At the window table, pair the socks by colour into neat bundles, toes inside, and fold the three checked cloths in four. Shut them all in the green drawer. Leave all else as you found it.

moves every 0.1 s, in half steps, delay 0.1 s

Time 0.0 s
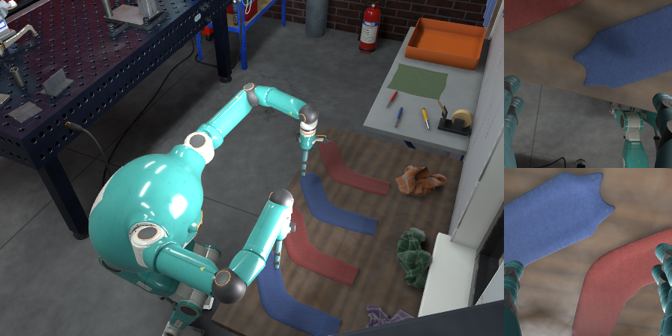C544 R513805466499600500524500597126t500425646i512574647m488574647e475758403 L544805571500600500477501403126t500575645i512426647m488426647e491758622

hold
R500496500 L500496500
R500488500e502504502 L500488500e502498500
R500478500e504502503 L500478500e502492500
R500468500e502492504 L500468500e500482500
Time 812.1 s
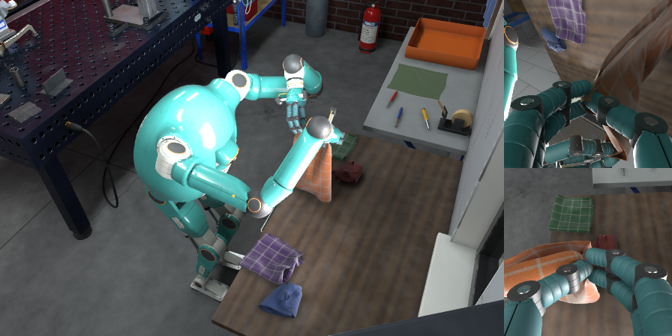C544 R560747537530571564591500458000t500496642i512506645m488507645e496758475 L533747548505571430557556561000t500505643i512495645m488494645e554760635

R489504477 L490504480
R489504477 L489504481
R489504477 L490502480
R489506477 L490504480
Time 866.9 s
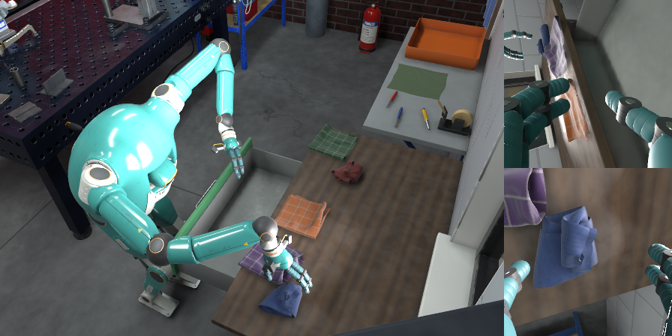C544 R516798427525596487585472455118t500432645i512567647m488567647e428755432 L475806557523547415487588545035t500526645i512474647m488474647e458728661

R493530494510512517500
R495528494508510516500
R496524495506508513500
R496516497504506509500
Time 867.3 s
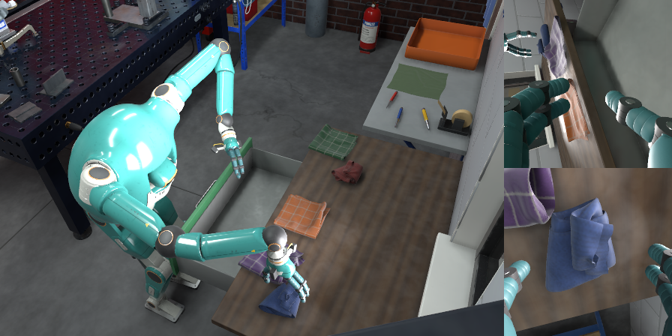C544 R514805426512599493583486446118t500432645i512567647m488567647e433754438 L475806557523547415487588545035t500526645i512474647m488474647e458728661

R496508497503504505500
hold
hold
R500506500t500501500i500499500m500499500
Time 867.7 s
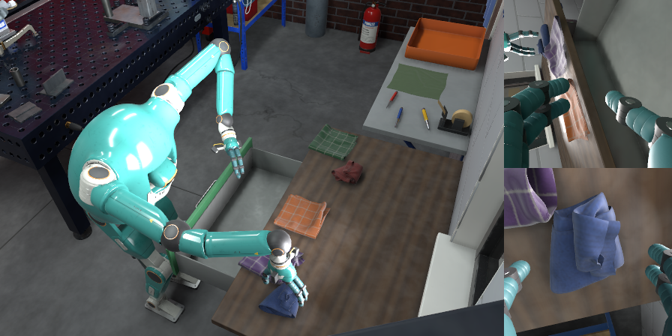C544 R513807426507600495582492443118t500432645i512567647m488567647e436753442 L475806557523547415487588545035t500526645i512474647m488474647e458728661

R500514500500498500500
R500524500501496502500t500504501i500497501m500497501
R500528500502496504500t500501500i500499500m500499500
R499530498502496504500t500503501i500497501m500497501
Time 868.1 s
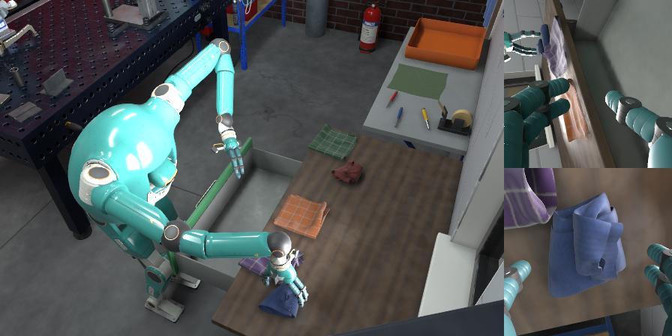C544 R513810426507600495583492444115t500433646i512566647m488566647e436754442 L475806557523547415487588545035t500526645i512474647m488474647e458728661

R500528500504496503500t500500499i500499500m500499500
R500524500t500504501i500497501m500497501
R500518500501500502500t500500499i500500499m500499499
R500518500t500504501i500498500m500498500
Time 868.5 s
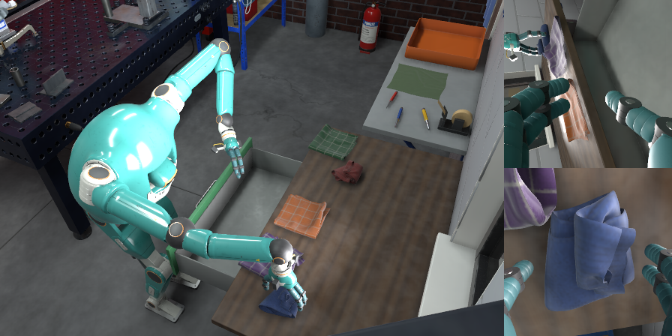C544 R513816426504600498584495446111t500436646i512563647m488564647e438756446 L475806557523547415487588545035t500526645i512474647m488474647e458728661

R500516500t500499499i500500499m500500499
R500514500501500502500t500499500
R500510500
Rm500501500
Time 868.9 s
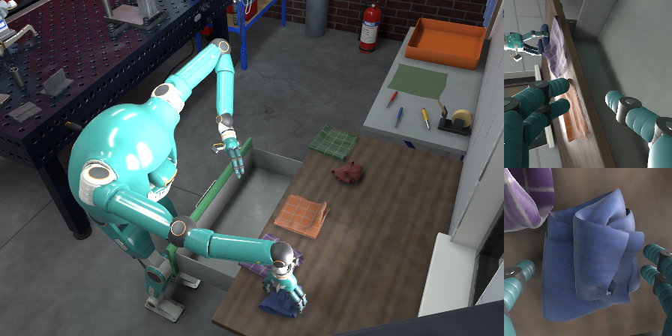C544 R513819426503600498584496446109t500437646i512562647m488562647e440756449 L475806557523547415487588545035t500526645i512474647m488474647e458728661

hold
hold
Rt500503500i500498500m500498500
R502502499t500511501i500492501m500492501
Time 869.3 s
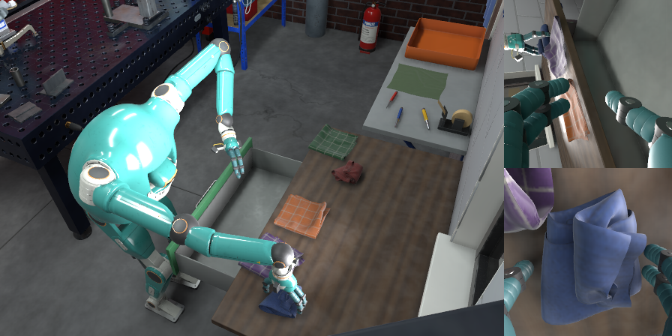C544 R513820426503600498584496446110t500436646i512563647m488563647e440756449 L475806557523547415487589545035t500526645i512474647m488474647e458728661

Rt500503500i500498500m500498500
Rt500511501i500491501m500492501
Rt500497499i500502499m500501499
Rt500502500i500496500m500496500
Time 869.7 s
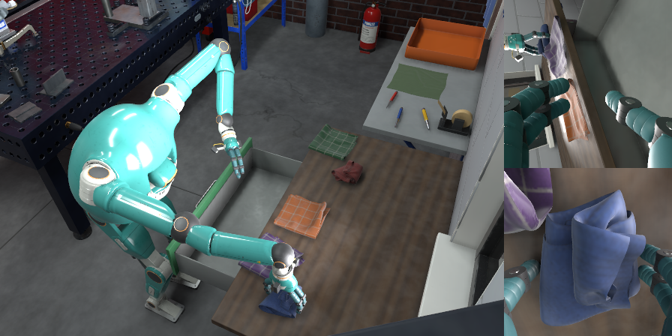C544 R513820426503600498584496446095t500445646i512556647m488557647e441755451 L475806557523547415487589545035t500526645i512474647m488474647e458728661

Rt500497499i500501499m500500499
Rt500504500i500495500m500495500
Rt500499500i500501500m500500499
Rt500501500i500498500m500499500
Rt500508500i500493500m500494500
Rt500516500i500487501m500488501
Rt500519499i500485500m500485500
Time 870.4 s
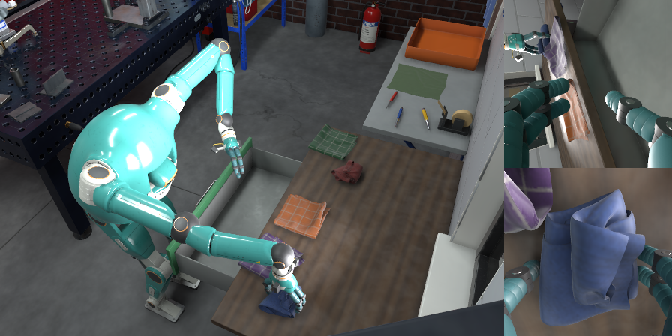C544 R513820426503600498584496446091t500446646i512553647m488554646e441755451 L475806557523547415487589545035t500526645i512474647m488474647e458728661

Rt500521498i500484500m500483500
Rt500512498i500489499m500488499
Rt500507499i500492499m500492499
Rt500508498i500489498m500489498
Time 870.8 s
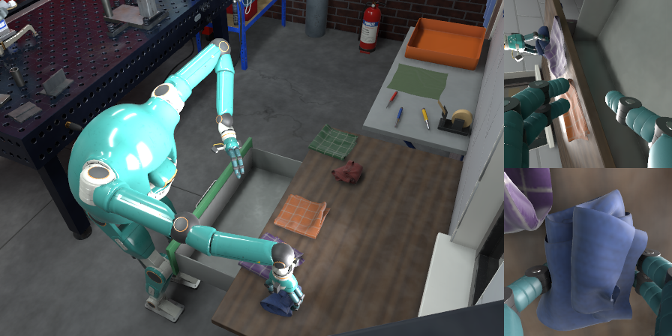C544 R513820426503600498584496446051t500468645i512536647m488536647e441755451 L475806557523547415487589545035t500526645i512474647m488474647e458728661

Rt500506499i500492499m500492499
Rt500497501i500501501m500501501
Rt500486502i500512501m500511501
Rt500484502i500514501m500514501
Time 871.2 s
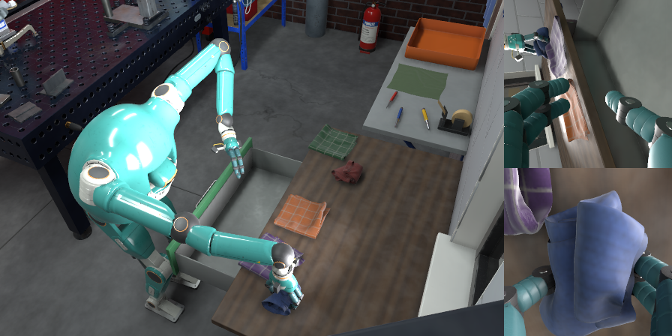C544 R513820426503600498584496446040t500472644i512529646m488529646e441755451 L475806557523547415487589545035t500526645i512474647m488474647e458728661

Rt500487501i500511500
Rt500494500
hold
Ri500501500
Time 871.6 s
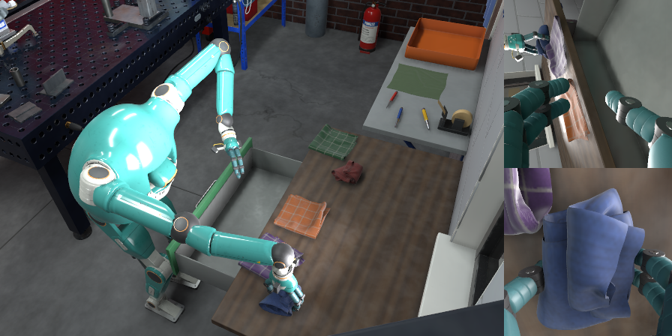C544 R513820426503600498584496446069t500456646i512542647m488542647e441755451 L475806557523547415487588545035t500526645i512474647m488474647e458728661

Rt500504500i500497500m500497500
Rt500514498i500489499m500489499
Rt500523496i500482498m500482498
Rt500523495i500482497m500482497
Rt500516497i500485498m500485498
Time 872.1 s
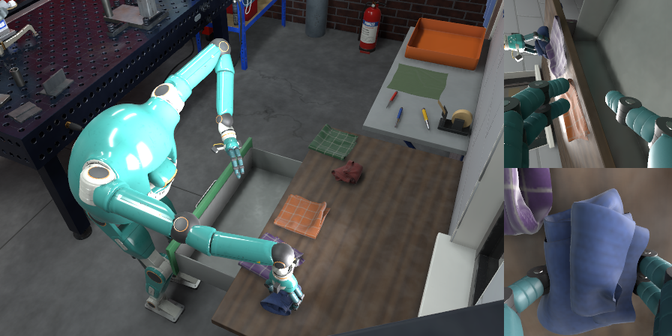C544 R513820426503600498584496446042t500472643i512531645m488531646e441755451 L475806557523547415487589545035t500526645i512474647m488474647e458728661

Rt500506500
Rt500501501i500496500m500496500
Rt500494502i500503501m500503501
Rt500489502i500509502m500509502
